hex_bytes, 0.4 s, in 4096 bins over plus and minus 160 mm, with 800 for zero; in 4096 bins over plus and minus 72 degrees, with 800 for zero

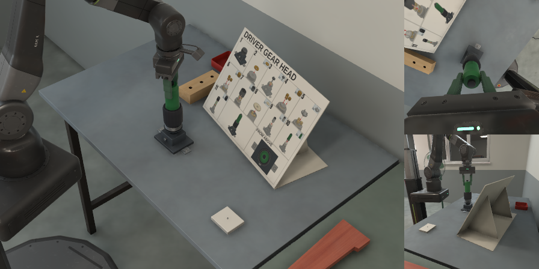R -88 1040 1338, 1 100 0, -29 0 -96, 40. Base. Camera 2022, 0 67 74, 100 0 0

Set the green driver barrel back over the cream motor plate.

80080587D800800800BAB800800800
